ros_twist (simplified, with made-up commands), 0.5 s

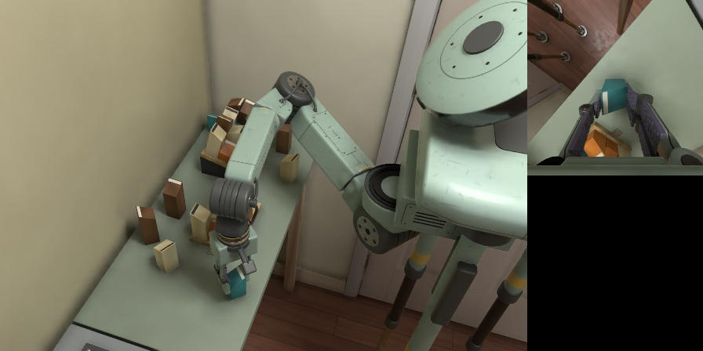R 517 156 59, 0 0 -100, 75 66 0, 36. Base. Camera 310 713 932, 19 -70 -69, -96 -28 2

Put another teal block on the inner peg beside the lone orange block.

twist: {linear: {x: 0.047, y: -0.109, z: 0.137}, angular: {x: 0.00, y: 0.01, z: -1.19}}
gripper: {position: 0.000}
cmd_vel: {linear: {x: 0.000, y: 0.000}, angular: {z: 0.000}}
